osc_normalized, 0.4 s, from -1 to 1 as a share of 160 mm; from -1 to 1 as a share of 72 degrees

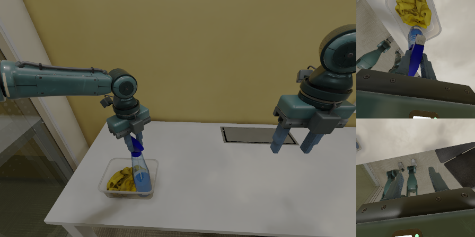R 381 -252 1127, 0 0 -100, -1 -100 0, 58. L 496 135 1017, -2 -1 -100, 72 -70 -1, 23. Base. Head 0 37. Camera 116 0 1403, 80 0 -60, 0 -100 0

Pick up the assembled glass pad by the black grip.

[0.000, 0.000, 0.000, 0.000, 0.000, 0.000, -0.05, 0.000, 0.000, 0.000, 0.000, 0.000, 0.000, 0.10, 0.000, 0.000, 0.000, 0.000, 0.000]
